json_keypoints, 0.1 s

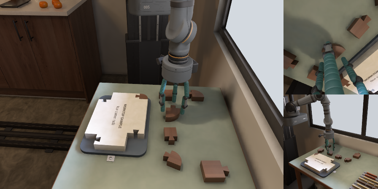R 503 47 45, 0 0 -100, 96 -28 0, 69. Base. Camera 1110 -109 567, -80 5 -60, 7 100 -1
{"arm": {"points": [503.8, 47.0, 165.1, 460.6, 59.6, 45.3, 546.0, 34.6, 45.0]}, "base": [0.0, 0.0, 0.000]}

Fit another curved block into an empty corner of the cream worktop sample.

{"arm": {"points": [503.7, 46.9, 155.7, 460.9, 59.6, 35.7, 546.3, 34.6, 35.6]}}
